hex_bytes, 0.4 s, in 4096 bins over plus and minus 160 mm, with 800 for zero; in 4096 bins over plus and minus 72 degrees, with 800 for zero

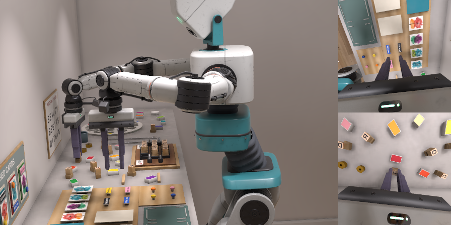R -371 569 1858, 0 100 0, -9 0 -100, 18. L -181 480 1445, 0 100 0, -100 0 -4, 31. Base. Camera 1422, -1 22 98, 100 4 0

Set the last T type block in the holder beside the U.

81B7F96C98008007E2E8E800800800800800800C10800800800
